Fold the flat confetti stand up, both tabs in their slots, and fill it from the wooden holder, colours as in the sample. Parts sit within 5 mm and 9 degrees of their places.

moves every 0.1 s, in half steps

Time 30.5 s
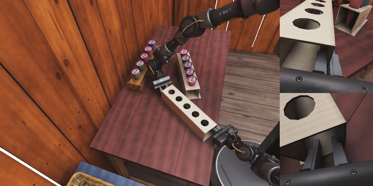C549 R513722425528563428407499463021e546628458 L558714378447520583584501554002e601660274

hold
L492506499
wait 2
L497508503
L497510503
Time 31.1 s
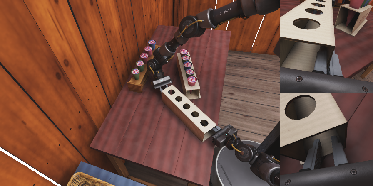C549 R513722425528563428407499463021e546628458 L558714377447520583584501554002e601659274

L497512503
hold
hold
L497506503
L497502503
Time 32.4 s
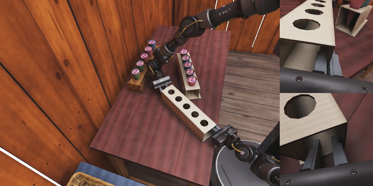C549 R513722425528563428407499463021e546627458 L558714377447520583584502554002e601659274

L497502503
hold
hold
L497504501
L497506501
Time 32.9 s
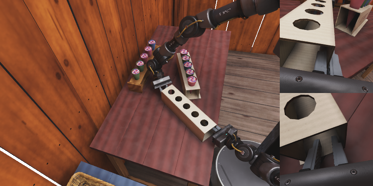C549 R513722425528563428407499463021e546628458 L558714377447520582584502554002e600659274

hold
L497508503
L495510502
L495510502
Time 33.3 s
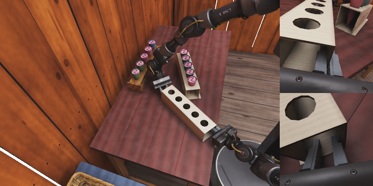C549 R513722424528563428407499463021e546628458 L558715377447520583584502554002e601660274

L495512502
L495514502
L497514503
hold
hold
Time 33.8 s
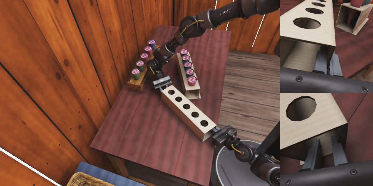C549 R514722424528563428407499463021e546628458 L558715377447520582584503554002e601660275

L497514503
hold
L497508503
L497502503
L497496503
L497494503
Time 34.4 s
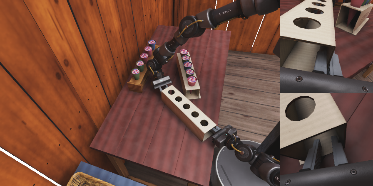C549 R513722425528563428407499463021e546627458 L557715377447521582584503554002e601659274

L497494501
L497498501
hold
hold
L497506501503500499500
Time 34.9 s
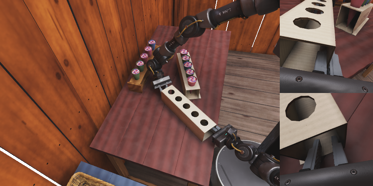C549 R513722425528563428407499463021e546627458 L557714377447521582584503554002e600659273

L497512501
L497514501
L497514503
hold
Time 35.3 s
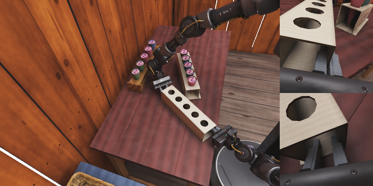C549 R514722424528563428407499463021e546628458 L558715377447520582584502554002e601660274

L497512503
L497508503
R499516502504502500495 L497506503499500497522
L497504503
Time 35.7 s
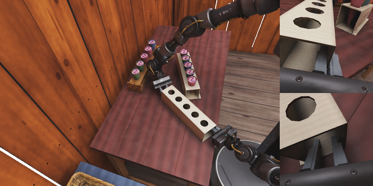C549 R513722424528563428407499463021e546627458 L558715377447520582584502554003e601660274

hold
hold
R502514501 L499500497
R499498504 L509496482e497492481
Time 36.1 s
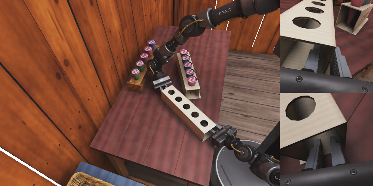C549 R513722425528563428407499463016e546627458 L558715377447520582584502554024e601660274

R495476513 L520492465
R485444533502502501500 L531486450
R479422548500506500500 L539480440
R473404547500516500500 L538470436
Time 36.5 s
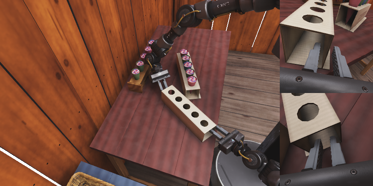C549 R510712431527564428406500465016e544616467 L563713368447521582584502554024e602657263

R467396541500528500500 L531456437
R460394536500542500500 L518434445
R459402533501554498507 L502414451e481446428
R463426539501562496500 L495408459e476442435
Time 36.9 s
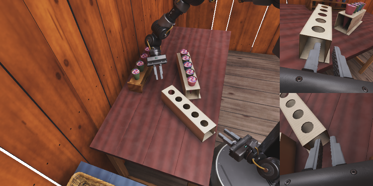C549 R502690439505565424400500494016e551596485 L567699355447521582584502554024e602648247

R470454548504566495513 L495414464e492450439
R473476556505568493500 L497430471e503462449
R475488559505568493506 L497452480
R478496562506570491500 L498476488
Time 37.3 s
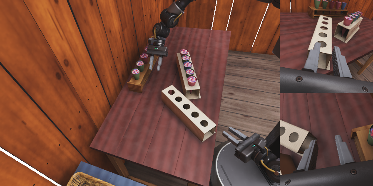C549 R496683451471568433410504543035e566591498 L567684349447521582584502554024e601640237

R481498564506570491506
R481500565505568493500
R482500566507570494507 L500500500
R485500565507568494500 L500500500
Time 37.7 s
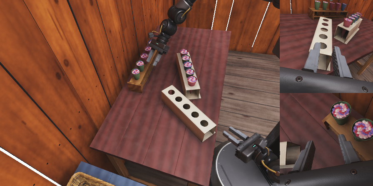C549 R492683465446573458444506582048e576589504 L567683348447521582584502554024e601639236

R486500568507568492506
R487500566506568491500
R489500567506570491506
R491500567507568492500
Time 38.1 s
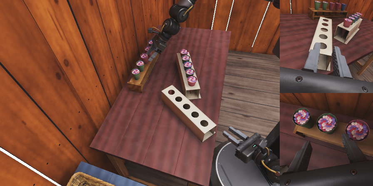C549 R489683479437578492492504600060e577588505 L567683348447521582584502554024e601639236

R491498561507562494503
R494498547504548495500
R496498533504536495500
R499498519503520497500
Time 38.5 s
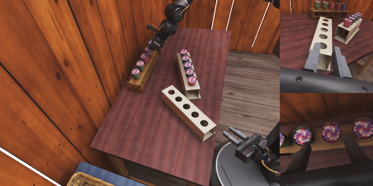C549 R488682490442580517530501595063e573589503 L567683348447521582584502554024e601639236

R500500506
hold
hold
hold
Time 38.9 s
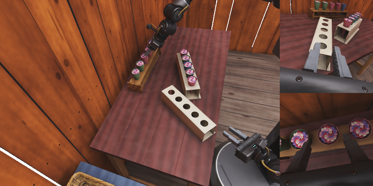C549 R488682491443580520532500595063e572589502 L567683348447521582584502554024e601639236

hold
Re494492498 L501500498
R501500498
L501500498
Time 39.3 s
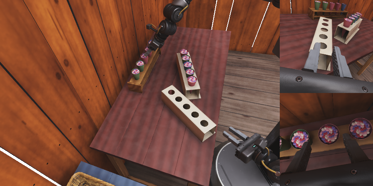C549 R488682490443580520532500595063e572588502 L567683348447521582584502554024e601639236

hold
hold
R489518506
R480536513500500500497
R475544514
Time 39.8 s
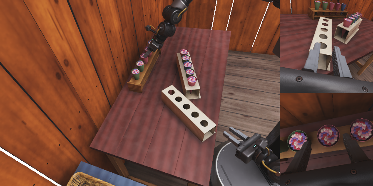C549 R486686492443580519532500595063e569590500 L567683348447521582584502554024e601639236

R471542512
R474536511500500500497
R480530507
R488516504500500500497
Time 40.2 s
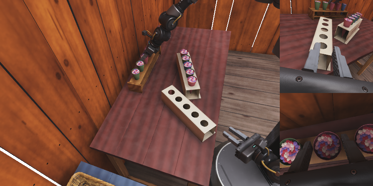C549 R480694494443580519532500595057e563595495 L567683348447521582584502554024e601639236

hold
hold
R500500500502500501497
R500500500
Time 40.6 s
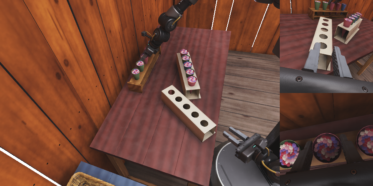C549 R479695494443580520532500595052e563595495 L567683348447521582584502554024e601639236

R500500500500500500497
hold
hold
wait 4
R502498501
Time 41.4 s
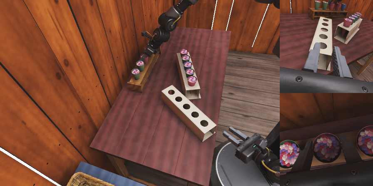C549 R479695494443580520532500595050e563595495 L567683348447521582584502554024e601639236

hold
hold
R500500500
R500496500
R500474500
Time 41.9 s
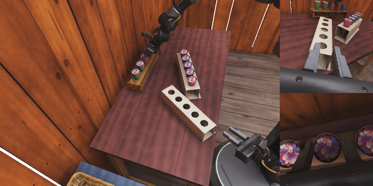C549 R480694494443580520532500595050e563595495 L567683348447521582584502554024e601639236

R500444500
R501416498
R501398498
R506392490500496500500
